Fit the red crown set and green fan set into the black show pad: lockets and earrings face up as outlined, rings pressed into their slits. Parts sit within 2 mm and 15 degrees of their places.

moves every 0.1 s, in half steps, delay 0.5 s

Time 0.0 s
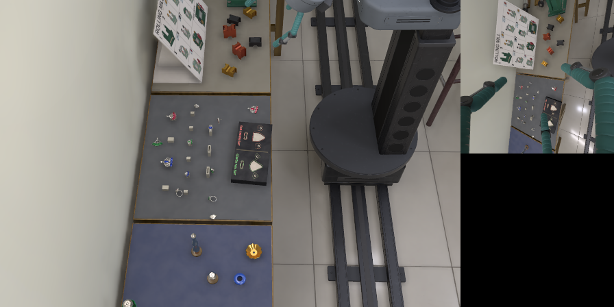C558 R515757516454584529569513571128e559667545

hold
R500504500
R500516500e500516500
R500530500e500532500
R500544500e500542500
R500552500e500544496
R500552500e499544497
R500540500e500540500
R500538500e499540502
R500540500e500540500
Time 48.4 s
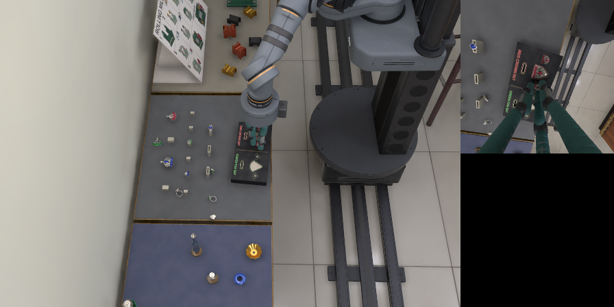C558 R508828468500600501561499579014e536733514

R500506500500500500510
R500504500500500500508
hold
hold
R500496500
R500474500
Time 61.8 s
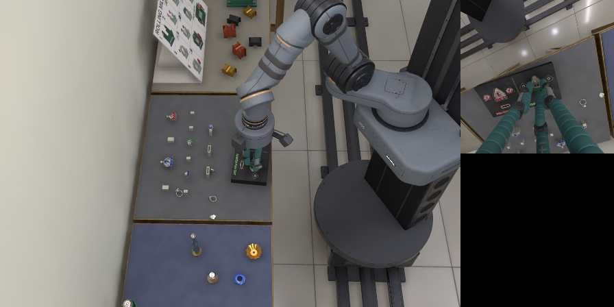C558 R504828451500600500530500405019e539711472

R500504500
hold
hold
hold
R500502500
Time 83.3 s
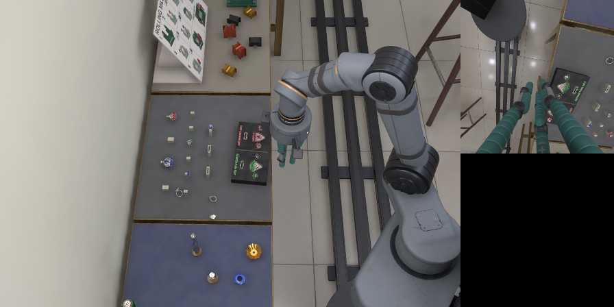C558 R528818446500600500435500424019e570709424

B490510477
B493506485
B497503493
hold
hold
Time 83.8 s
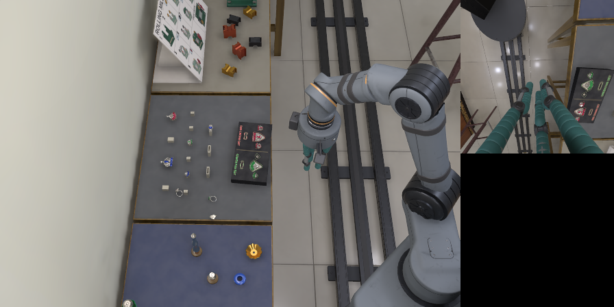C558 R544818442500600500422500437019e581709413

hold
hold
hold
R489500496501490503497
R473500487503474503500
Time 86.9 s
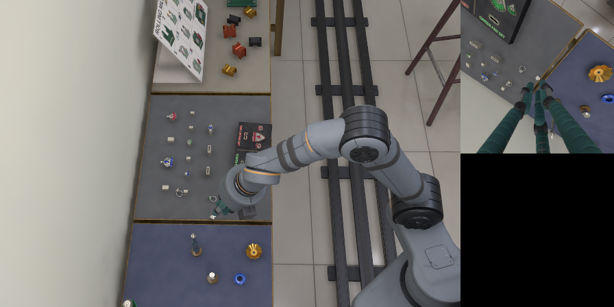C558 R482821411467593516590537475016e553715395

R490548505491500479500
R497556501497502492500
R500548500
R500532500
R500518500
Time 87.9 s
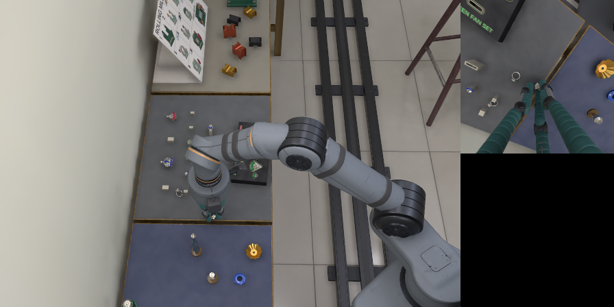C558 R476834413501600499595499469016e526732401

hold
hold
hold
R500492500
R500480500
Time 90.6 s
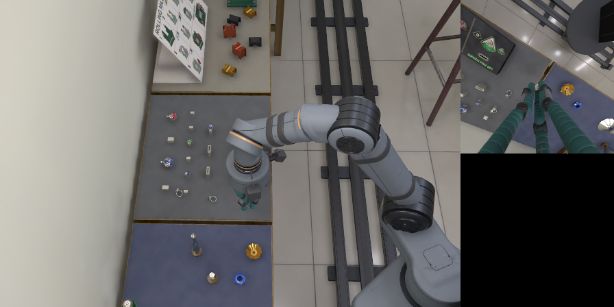C558 R500818413501600499595499468011e549716400

B493504429
B493504433
R498500499 B494503441
B495502452
B496501465
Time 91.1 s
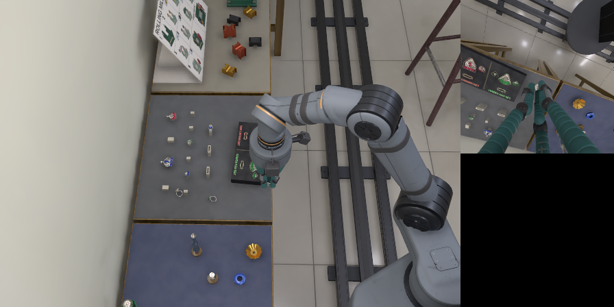C558 R515818431500600499587499451011e561716408

B498501481
hold
hold
hold
hold
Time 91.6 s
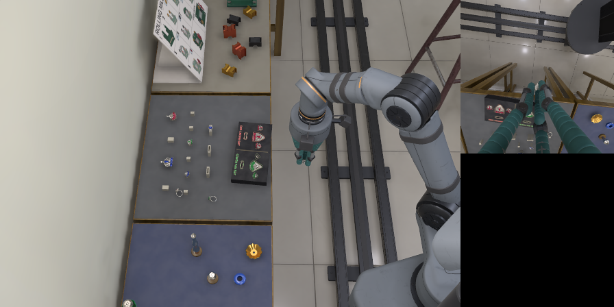C558 R540818446500600499573499432011e579716414

hold
R497500501501510503500
R495500502501524509500
R490502503497548518500
R485502505494568526500
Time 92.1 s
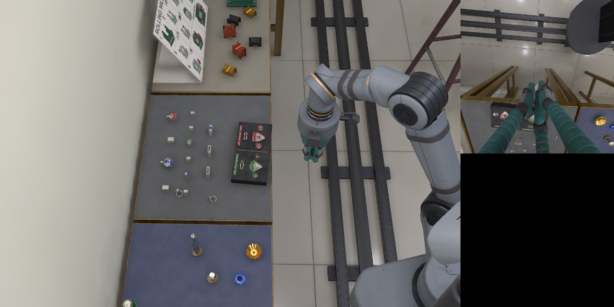C558 R543818448500600499571499430011e581716414

R481502505493580529500
R481500505489582530500
R481500504483582532500
R481502505479580533500
R481502505472580534500
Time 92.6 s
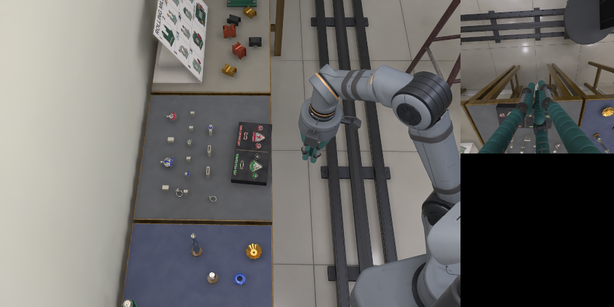C558 R542818448493600499556503417011e584715414

R478502507469578535500
R480502507466576534500
R481502505461572534500
R479504505457568535500
R479504505453568538500
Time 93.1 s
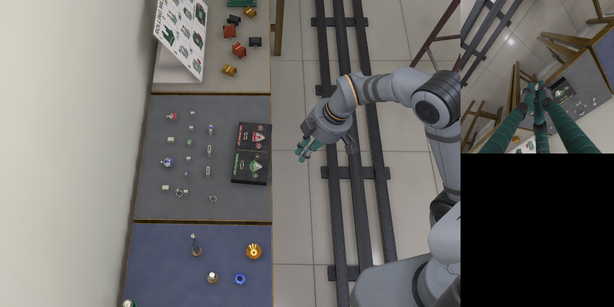C558 R537819450467594503483497401011e593713413

R479502505449566538500
R479502505447562538500
R478502507443558538500
R478504507440554539500
R478504507436550538500
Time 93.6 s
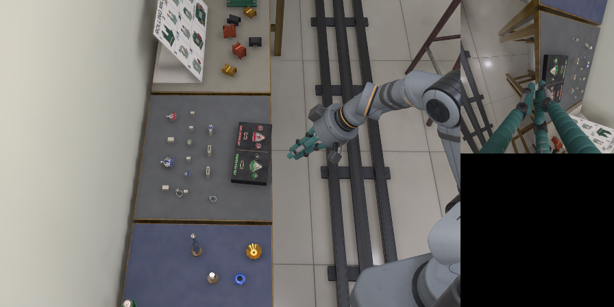C558 R531820451443582506432456441011e599717416

R479504505434546537500
R478504507432542538500
R480504507430538537500
R479504505428534537500
R477504504426530538500
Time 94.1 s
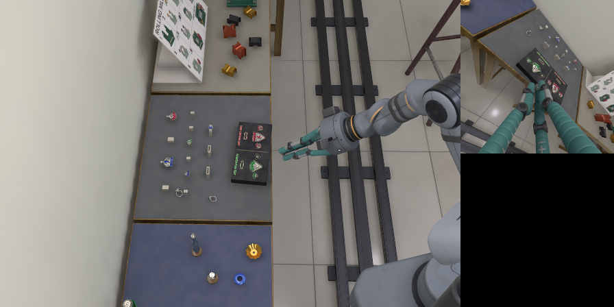C558 R526821453422562508440422515011e602725422

R477506504423524539500
R478506507423520539500
R479504505421516538500
R477504504421512538500
R476508506422508536500e476582517
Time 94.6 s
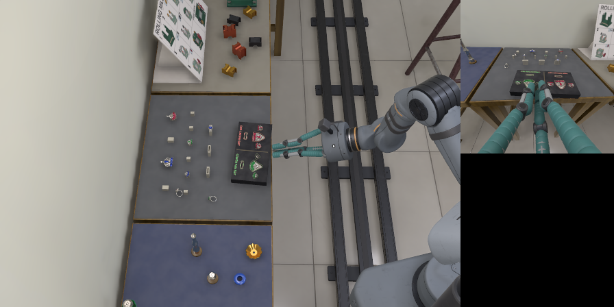C558 R520822455408537510484440578011e598739432

R479512505427504534500e479584509
R486508503447500527500
R493504502471500515500
R497502501487500506500
hold
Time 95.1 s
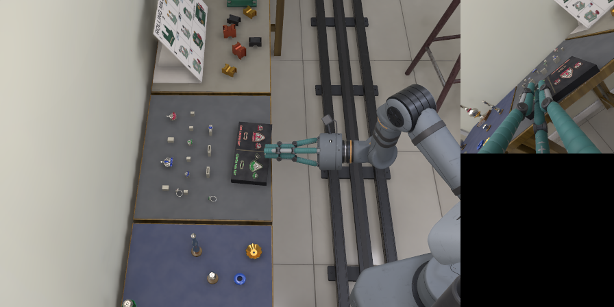C558 R514824456401510511512509599011e591758441

R500500500
hold
hold
R500504500
R500508500
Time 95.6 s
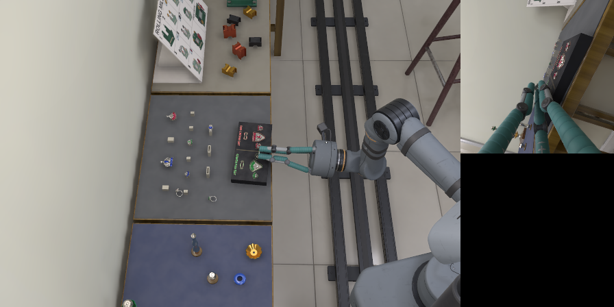C558 R510826457401494512507550586011e588772443

R500512500
R500514500
R500510500
R500506500500500500518
R500500500
R500496500
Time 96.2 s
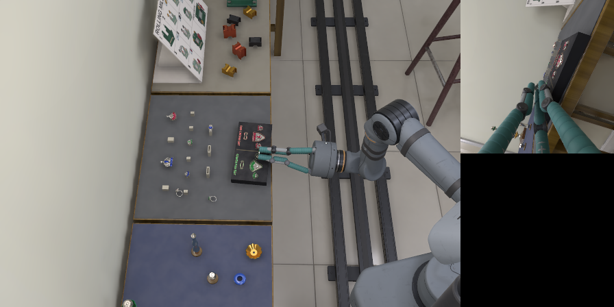C558 R510827457401494512507550586011e588773443

R500494500
hold
hold
R500500500
hold
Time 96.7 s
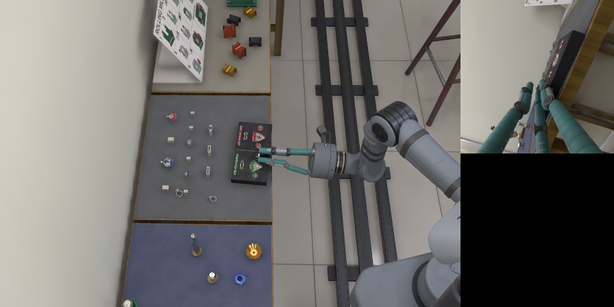C558 R510828457401493511507550586022e587775443

hold
hold
hold
R500488500
R500476500
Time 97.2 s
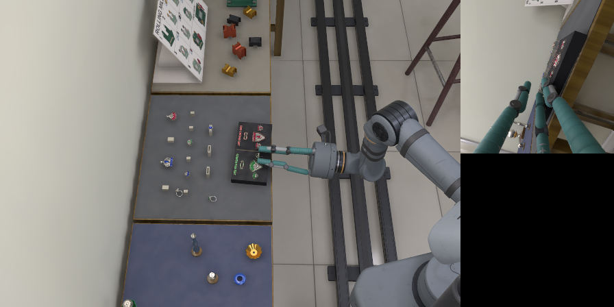C558 R510828457401494512507550586029e587774443

R500468500506500496500
R500470500513500488500
R500478500530500473500
R500488500544498459500
R500492500551494451500
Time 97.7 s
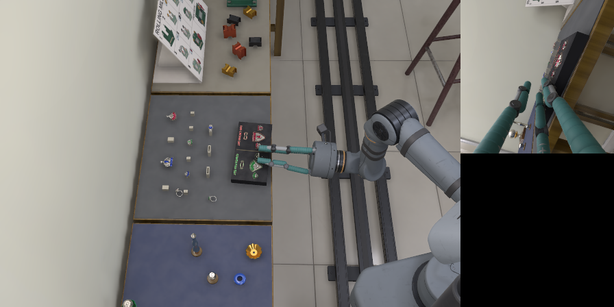C558 R510826457401494512507550586029e587773443

R500494500552488447500
R502496501550484446500
R500496500550478448500
R499496497548474448500
R498498499546470447500
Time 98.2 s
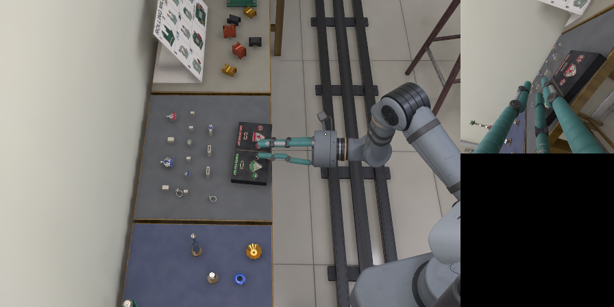C558 R511820457402514511515524596029e589755441

R498498499542466447500
R499498502539462449500
R499498504535462453500
R499498504528464459500
R497500501523464462500
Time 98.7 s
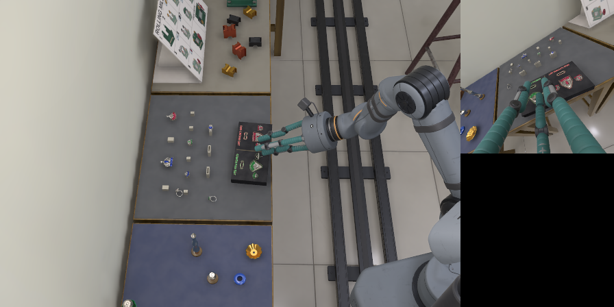C558 R511819457417554509494475597029e589728430

R497502501519464460500e434490477
R498502499517462461500
R499502497516456459500
R503502499514450452500
R502504501510446450500
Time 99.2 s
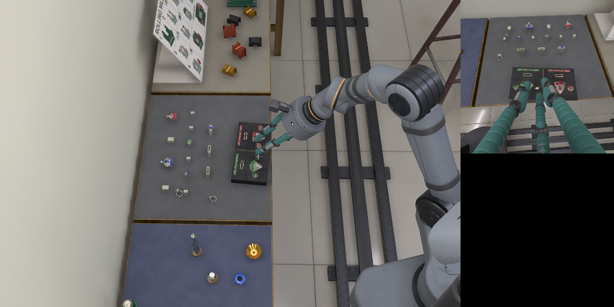C558 R510817457443582506449459576029e581717420

R498504499506446451500
R502504501504456461500
R501504498501470475500
R501502496499484487500
hold
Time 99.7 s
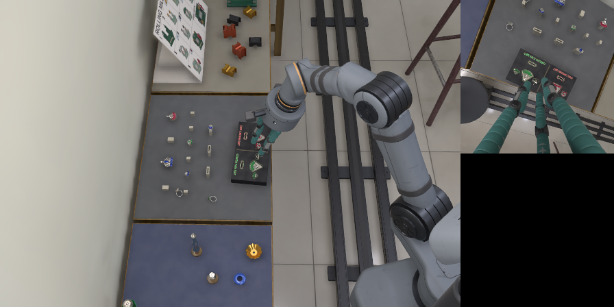C558 R509817457475597502412477541029e565718417

hold
hold
R500502500
hold
hold
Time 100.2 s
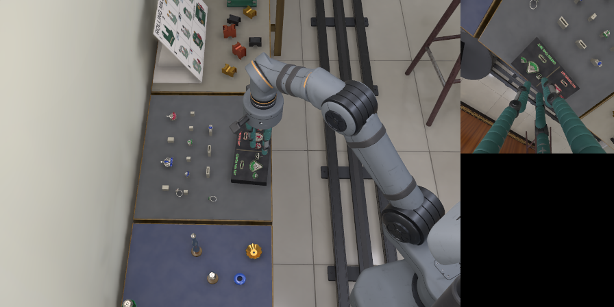C558 R509817457500600500401500512029e551726419

hold
R496508499498508499487
R493520495498516499500
R493540495
R496554499500504500500
R500548500
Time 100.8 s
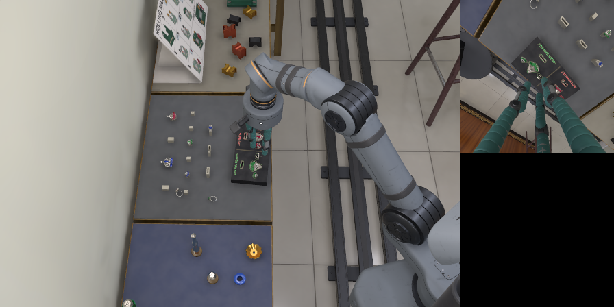C558 R509817457500600500401500512029e550726419

R500534500
R500520500
R500510500
R500504500
hold
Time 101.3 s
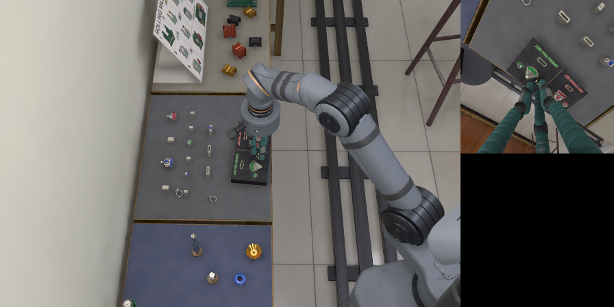C558 R508826457501600499402501519016e548729420

hold
R500502500500500500484
hold
hold
hold
hold
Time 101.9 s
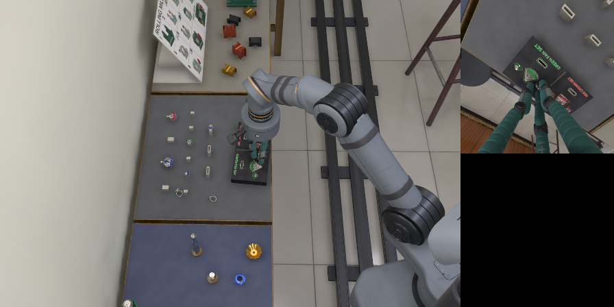C558 R508830457500600499402500519016e547731421

hold
hold
hold
hold
hold
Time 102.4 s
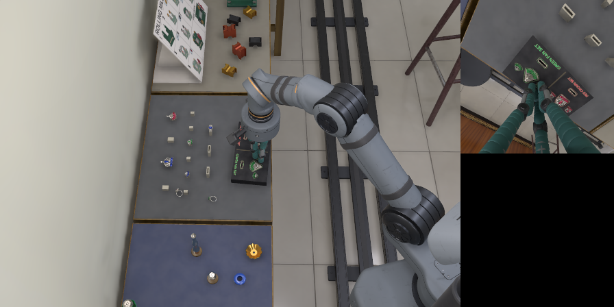C558 R508830457500600499402501519008e547731421

R487488495500498500500
R470478489500496500500
R444486479500492500500
R427502472500488500500
R440506477
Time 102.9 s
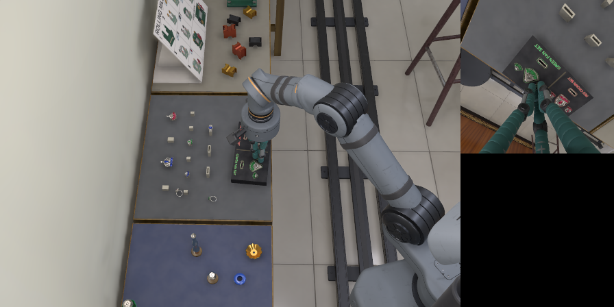C558 R508830457500600499402500519007e547731421

R468502488502496501500
R490498498
hold
hold
hold
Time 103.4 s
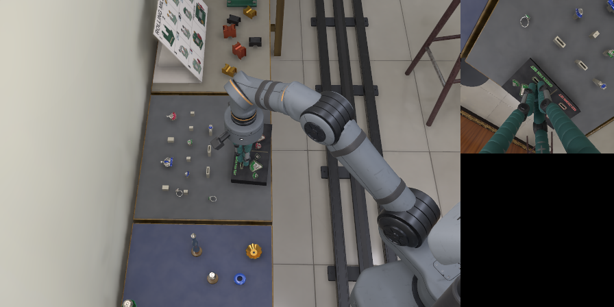C558 R496828452501600499401501513007e540734418

hold
R500506500
R500510500
R500510500500498500500
R500508500500498500513
hold
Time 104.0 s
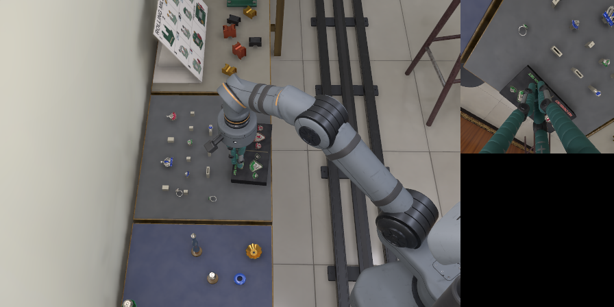C558 R493828451500600500401500512007e537736417

R500502500
hold
hold
hold
hold
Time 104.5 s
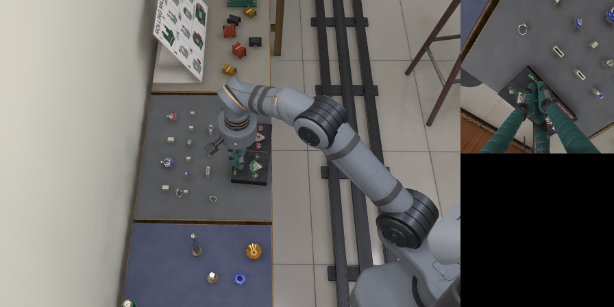C558 R493830451500600500401500511010e537736418

hold
R500496500
R500488500
R502486501
R506490500
R513496499
R519498496
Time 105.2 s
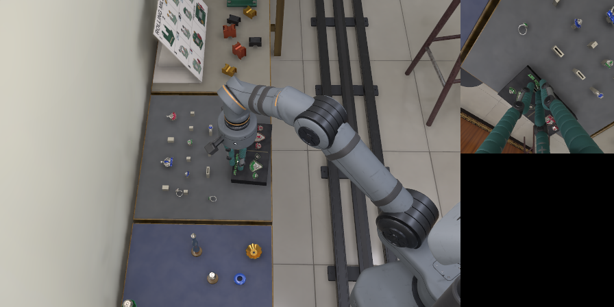C558 R493830451500600500401500511019e537737418

R522500498
R522502498
R518504498
R511504498498498499500
R500490500498488499500
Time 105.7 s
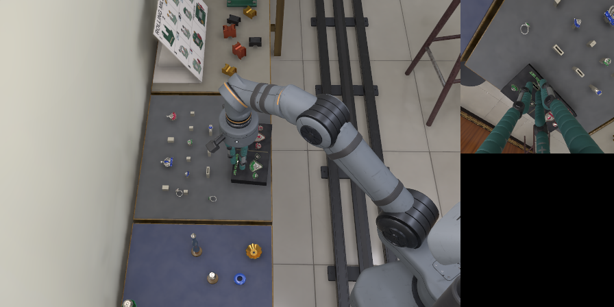C558 R495828451500600500401500511020e538735417

R489474502500476500497
R480472503502466501500
R478478502500466500500
R487490501500478500500
R496498500500492500500
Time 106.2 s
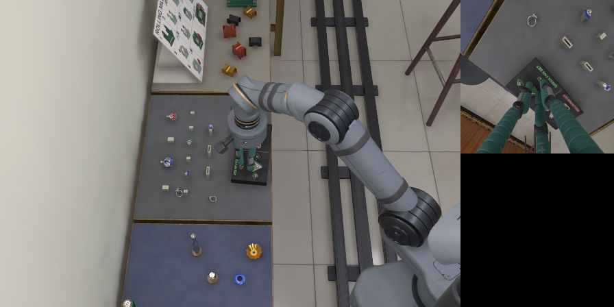C558 R500828451500600499401500511020e542732417

hold
hold
hold
R499504497500520500500
R500510496500534500500
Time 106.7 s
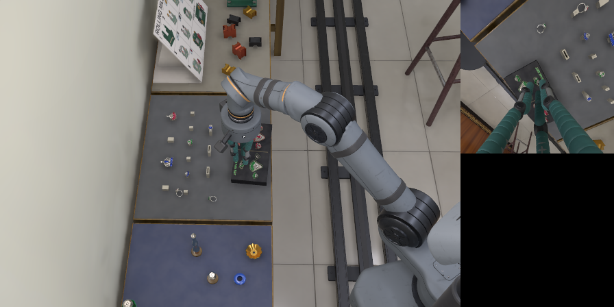C558 R496823451500600499401500486017e540733417

R499526497500526500500
R501540498
R500534500
R500518500500500500491
hold
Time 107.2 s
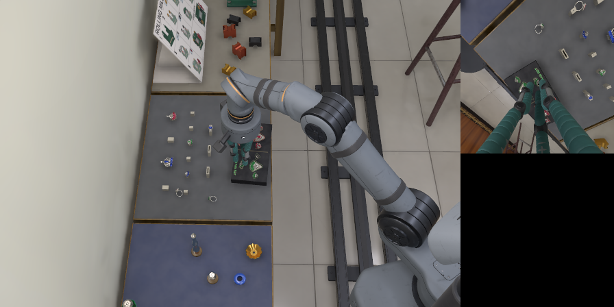C558 R495823451500600499400500495017e540733417

hold
hold
hold
hold
hold
